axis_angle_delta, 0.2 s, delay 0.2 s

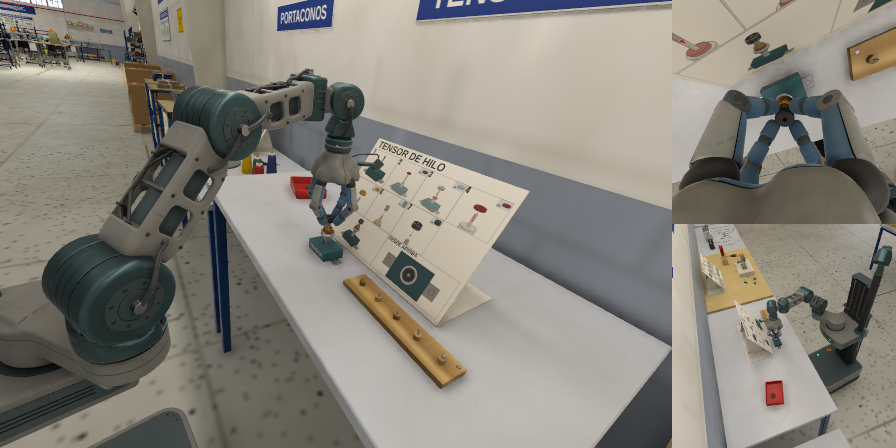R 587 -51 103, 0 0 -100, -97 -23 0, 26, tips 0 -22 156, 23 0 156, 0 24 157, -22 0 156. Base. Camera 141 -557 415, 61 66 -44, 77 -63 12

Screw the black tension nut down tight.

position: -0.1 -0.1 -0.1; rotation: 0.00 0.00 1.00 47.5; gripper: 3.5; thumb: 0.0 -0.5 0.0; index: 0.4 0.0 0.0; middle: 0.0 0.5 0.0; ring: -0.4 0.0 0.0
base: 0.0 0.0 0.0
